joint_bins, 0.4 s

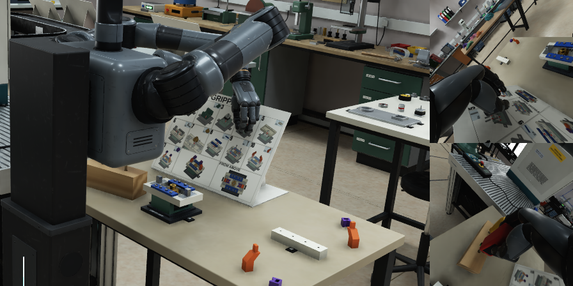R joints 114 31 -102 110 -51 25 152, 274 191 207, 0 1 -100, -25 97 1, 35, tips 17 19 124, 26 71 124, 6 71 125, -14 43 56. L joints 88 48 -77 86 129 -67 -61, 560 6 208, 0 0 -100, 34 94 0, 19, tips 17 -29 123, 25 -64 125, 6 -64 125, -13 -41 67. Torso joints 701. Base. Camera -892 -1221 734, 71 64 -29, 69 -72 8

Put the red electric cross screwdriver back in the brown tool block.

125 123 123 126 125 122 127 53 128 128 128 128 128 128 128 128 128 128 128 128 128 128 128 128 128 128 128 50 128 128 128 128 128 128 128 128 128 128 128 128 128 128 128 128
